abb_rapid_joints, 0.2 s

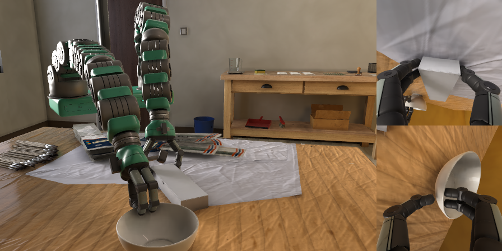R joints -8 31 9 1 6 14 -8, 1026 -284 749, 64 -4 -77, 76 -5 64, 15, tips 0 -17 129, 12 15 131, -12 15 131. L joints -37 21 11 17 -20 7 -65, 770 -113 724, 41 -16 -90, 15 98 -11, 71, tips 0 46 146, 12 -43 147, -12 -43 147. Camera 1560 -514 1080, -82 51 -24, 53 85 -1
T_ROB_R: MoveAbsJ [-8.3,31.0,8.7,1.1,6.0,14.3,-7.5], vmax, fine, tool0;
T_ROB_R: g_MoveTo 15.3;
T_ROB_R: Set_thumb [0.0,-17.0,129.3];
T_ROB_R: Set_index [11.5,15.5,130.6];
T_ROB_R: Set_middle [-11.5,15.5,130.6];
T_ROB_L: MoveAbsJ [-37.4,20.6,10.9,17.3,-20.4,7.4,-64.7], vmax, fine, tool0;
T_ROB_L: g_MoveTo 71.4;
T_ROB_L: Set_thumb [0.0,45.6,146.2];
T_ROB_L: Set_index [11.5,-42.6,146.6];
T_ROB_L: Set_middle [-11.5,-43.2,146.6];

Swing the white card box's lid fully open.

T_ROB_R: MoveAbsJ [-8.3,31.0,8.7,1.1,6.0,14.3,-7.6], vmax, fine, tool0;
T_ROB_R: g_MoveTo 8.4;
T_ROB_R: Set_thumb [0.0,-14.0,129.3];
T_ROB_R: Set_index [11.5,10.4,130.6];
T_ROB_R: Set_middle [-11.5,10.4,130.6];
T_ROB_L: MoveAbsJ [-37.2,20.6,10.9,17.4,-20.5,7.4,-64.5], vmax, fine, tool0;
T_ROB_L: g_MoveTo 53.6;
T_ROB_L: Set_thumb [0.0,36.3,144.6];
T_ROB_L: Set_index [11.5,-32.5,145.7];
T_ROB_L: Set_middle [-11.5,-32.5,145.7];
